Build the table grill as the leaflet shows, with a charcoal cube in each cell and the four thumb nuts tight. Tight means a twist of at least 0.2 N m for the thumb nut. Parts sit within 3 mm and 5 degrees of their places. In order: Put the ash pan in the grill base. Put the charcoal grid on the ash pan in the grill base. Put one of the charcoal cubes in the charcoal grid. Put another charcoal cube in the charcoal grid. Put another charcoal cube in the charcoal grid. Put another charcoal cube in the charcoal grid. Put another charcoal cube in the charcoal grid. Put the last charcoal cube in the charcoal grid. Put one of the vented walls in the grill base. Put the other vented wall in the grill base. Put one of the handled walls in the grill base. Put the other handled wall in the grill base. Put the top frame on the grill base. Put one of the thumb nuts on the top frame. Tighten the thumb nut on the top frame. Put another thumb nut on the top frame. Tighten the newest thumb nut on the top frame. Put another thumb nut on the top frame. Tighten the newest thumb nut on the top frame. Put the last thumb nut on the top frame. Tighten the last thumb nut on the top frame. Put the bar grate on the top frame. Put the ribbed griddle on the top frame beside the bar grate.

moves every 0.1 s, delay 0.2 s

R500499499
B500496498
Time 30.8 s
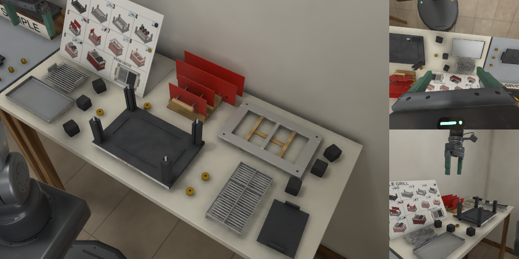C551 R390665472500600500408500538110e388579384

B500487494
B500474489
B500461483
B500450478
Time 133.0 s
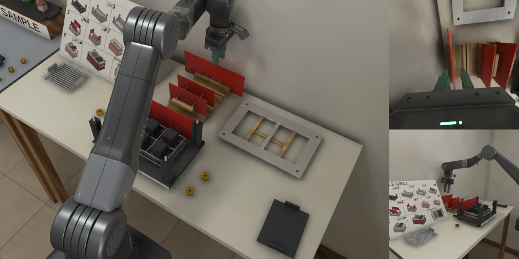C551 R526714497503600504445505417030e480628417

hold
hold
R500506499
R501513499
R502519499
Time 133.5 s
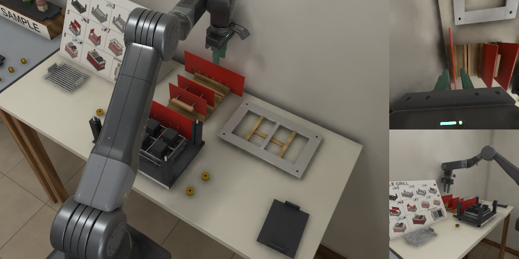C551 R526714498503600505445506417030e480628417

R501521500
R501519500
R500516500
R500511499
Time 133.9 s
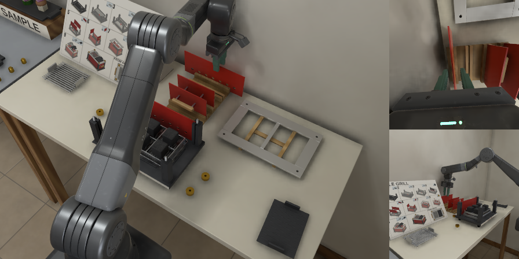C551 R526722498503600504445505417030e481631419

R500507499
hold
hold
R500499499
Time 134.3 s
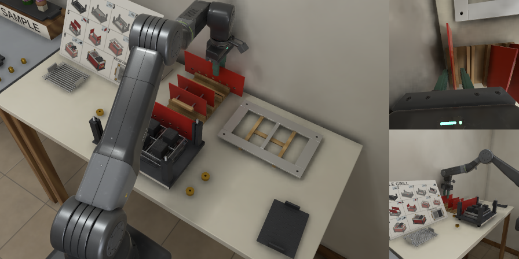C551 R526727498503600505445505417030e481634421

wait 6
R500499499501500500470
hold
R500499498
hold
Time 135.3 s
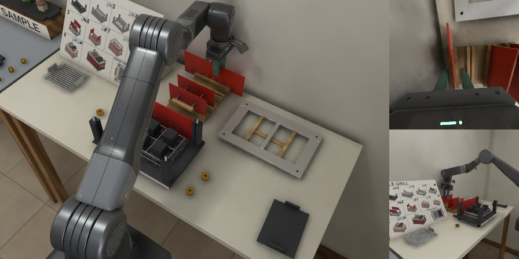C551 R527727498503600505445506417029e482634420

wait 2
R500497499
R500487499
R499473498
R498457497
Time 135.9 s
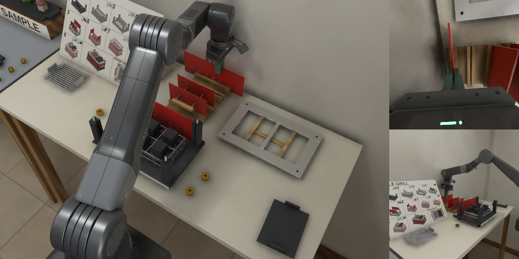C551 R527727498503600505445506417003e481633420

R496449493
R487453481
R478462468500500501500
R472469460
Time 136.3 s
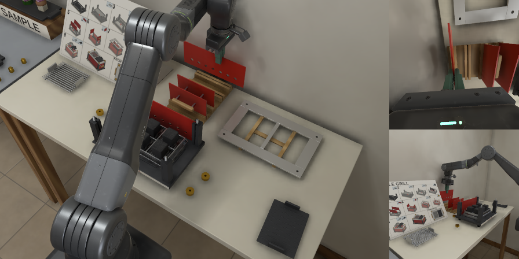C551 R525710496503600505445506417003e478621414

R470474458500500502500
R469479456
R469481455500500502500
R469482455500500502500
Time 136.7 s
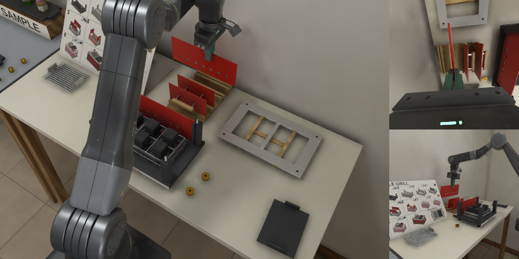C551 R515699481502600505445505417003e472607402

R469483455500500502500
R468483455500500502500
R468483455
R468485454500500502500
